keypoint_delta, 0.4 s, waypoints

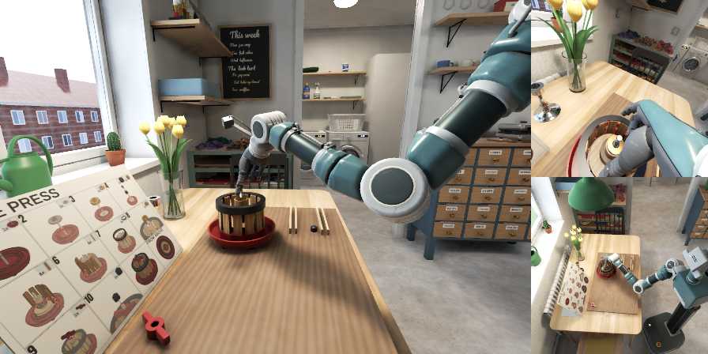R -81 206 730, -37 93 -2, -5 0 100, 71, tips 15 -12 123, 15 105 124, 6 43 74, -10 40 66, -21 39 59. Base. Camera 1136, 0 24 97, 100 1 0

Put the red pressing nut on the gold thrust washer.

R484478465516504523499500467t500516501i500477502m500500500r500500500l500500500 B500500500
